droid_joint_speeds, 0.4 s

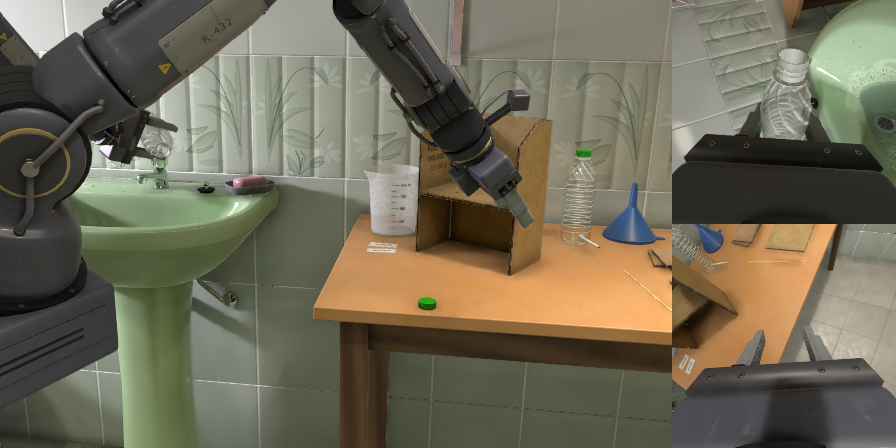R joints 36 41 13 80 102 -20 -104, 623 -523 923, 58 -33 -75, -66 -72 -19, 56. L joints 10 51 0 93 156 35 -114, 710 216 942, 93 -19 -31, -23 35 -91, 51. Torso joints 526. Camera -398 -797 1191, 84 47 -28, 49 -87 1

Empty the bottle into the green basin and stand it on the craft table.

[0.00, 0.00, 0.00, 0.00, 0.00, 0.00, 0.00, 0.49, -0.09, 0.00, 0.31, 0.15, 0.26, -0.07, 0.31, 0.56, 0.000]
